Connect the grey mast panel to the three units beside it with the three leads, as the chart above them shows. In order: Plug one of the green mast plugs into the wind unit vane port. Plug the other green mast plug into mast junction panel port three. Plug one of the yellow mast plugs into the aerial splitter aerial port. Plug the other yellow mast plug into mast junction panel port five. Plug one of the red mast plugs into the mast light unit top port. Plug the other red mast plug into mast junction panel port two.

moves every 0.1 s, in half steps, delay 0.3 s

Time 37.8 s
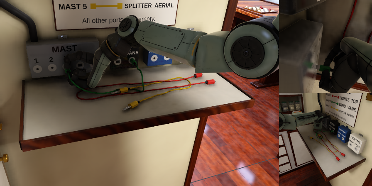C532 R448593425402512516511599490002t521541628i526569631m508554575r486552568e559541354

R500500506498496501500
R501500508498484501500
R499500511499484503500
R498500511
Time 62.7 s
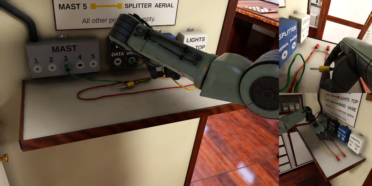C532 R530594429508592539597484519002t519540629i524568631m508554576r486552567e563549342

Rm500500499r500499500
R500498500m500499501r500500501
R503486503496498508500
R504472507494496515500
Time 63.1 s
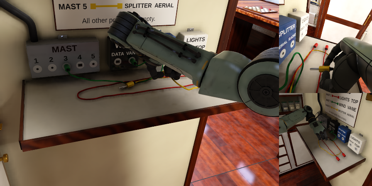C532 R530594429508592538597484519003t520540629i524568632m508555574r486552566e562549342

R506458511492494520500
R504452518491494524500
R496458531496496518500
R486470541503498509500
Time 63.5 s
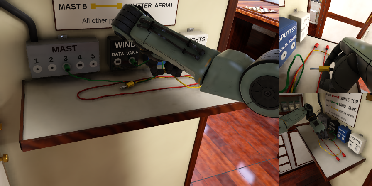C532 R530590430501594535597491521003t520539629i524568632m508554575r486552567e565550342

R481488544508500504500
R481504544507500502500
R484512541507500502500t504514494i503487493m500500501
R486518534t504516492i503485491
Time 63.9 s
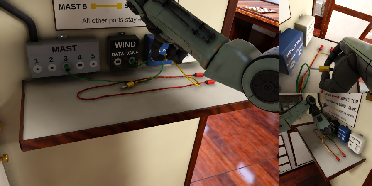C532 R528582437489593534597503524003t520539629i524568632m508554575r486552567e564548347

R492530520504500501500t504519491i503483490
R496538508t504520490i501481488
R499544498t505522488i500480487
R501542497503500501500t506524486i502478485
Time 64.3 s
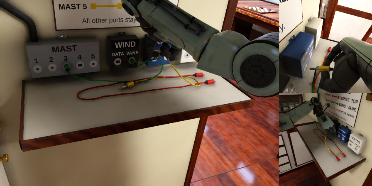C532 R525585446488592538597503524002t520540629i528567632m508554576r486552567e562544351

R503540497t505521489i502481488m500500499
R503536495504500501500t505516492i502485491m500501498r500500499
R502532493t504513495i501488494
R502530493503500501500m500500499
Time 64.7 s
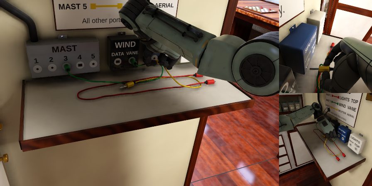C532 R525596446488591540597503524002t519540629i525567631m508554576r486552567e562545350

R502526493503498503500t504513494i502488494m500499501r500500501
R502522493
R501512496502500499500
R501504497502500499500
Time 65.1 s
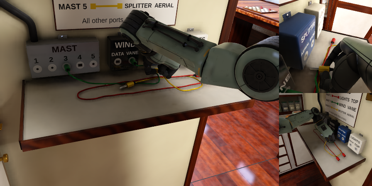C532 R525603444487590542597503524003t520539630i524568632m508554574r486552566e564547348

R502494499503500501500
R503486497507500502500
R506474494514500504500
R508462493521502506500
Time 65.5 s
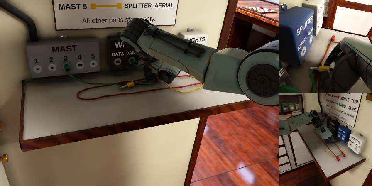C532 R525604444487589543597503524003t520539630i524568632m508554575r486552567e565548347

R509462497523502507500
R507470502525500506500t504516493i503486492m500500501
R504486507527500506500t504518491i504484490
R503500509527502506500t504520490i504482489
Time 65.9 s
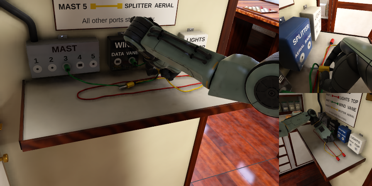C532 R527596443483582555597503524003t520539629i524568632m508554575r486552567e569553341

R501504510523502505500t504519491
R501506508516500503500t504515494i503487493m500501499r500500499
Rt504513494i503488493
R501500502503500501500
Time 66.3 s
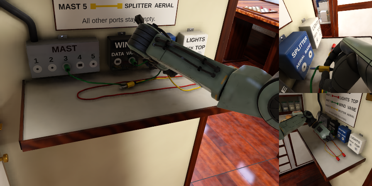C532 R528594445481570569597503524002t520540629i524568632m508554576r486552567e572555337

Ri500488493r500500501
hold
hold
R497506499501500502500t503514494i503487493m500499501
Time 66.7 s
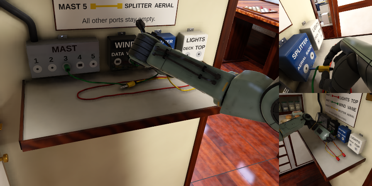C532 R527594447480566572597503524003t520539629i527568632m508555575r486552566e572555336

R495510497503502501500t503513494i502488493
R492510503
R492506509
R493502511501500502500
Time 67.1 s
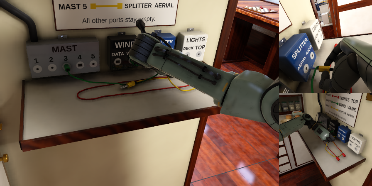C532 R527595446480566573597503524003t520539629i525568632m508554575r486552567e572555336

R497500510
R502496506
R505492503
R507490502
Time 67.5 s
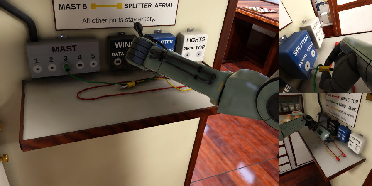C532 R526596448480565573597504523003t520539629i524568632m508554576r486552567e570554338

R507490502
hold
R503498501
hold
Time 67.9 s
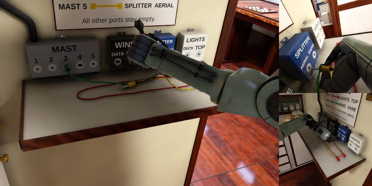C532 R527595449480565573597504523003t520539629i524568632m508554576r486552567e571554338

hold
hold
hold
hold
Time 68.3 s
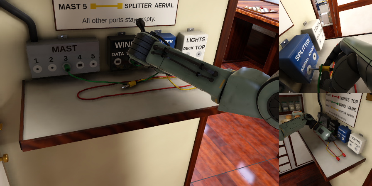C532 R527594449480565573597504523003t520539629i524568632m508554576r486552567e571554338

hold
R500500500499498498500
R498500501497496497500
R497500503497496497500
R497500505497496499500
R497500510
R494500515
R494498515
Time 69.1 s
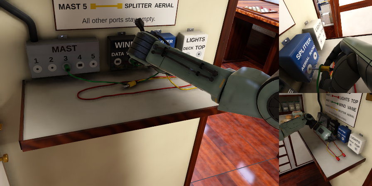C532 R526594450479566572597502526003t520539629i524568632m508554576r486552567e571554339

R494498513
hold
R499498504t504515493i503486492r500499500
Rt504518492i503484491
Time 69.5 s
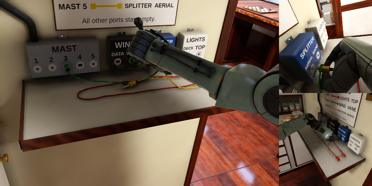C532 R525595452479567571596502526003t520539629i524568631m508554576r486552567e570553341

Rt504520491i504482490
Rt505521489i503480488
Rt505523487i503478486
Rt506524487i505478486
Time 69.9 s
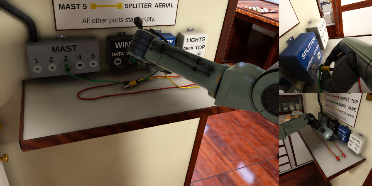C532 R526595453479567571596502526002t520540629i526568632m508554576r486552567e570553341

hold
hold
R496500508
R495500510
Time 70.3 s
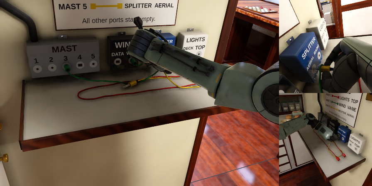C532 R525594453479567571596502526002t519540629i524568631m508554576r486552567e570553341

R494498515
R494500513
R495500510
R496498508
